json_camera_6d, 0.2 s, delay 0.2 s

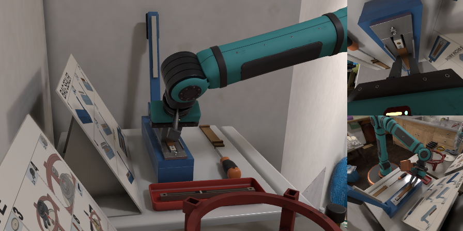R -11 53 953, -15 59 79, -98 3 -20, 19. Camera 429, 2 -95 -31
{"arm": {"position": [-0.011, 0.053, 0.953], "rotation": [0.139, 0.806, -0.575, -0.979, 0.026, -0.201], "gripper": 0.019}}

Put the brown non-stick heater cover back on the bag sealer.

{"arm": {"position": [-0.012, 0.055, 0.953], "rotation": [0.138, 0.807, -0.574, -0.979, 0.025, -0.201], "gripper": 0.034}}
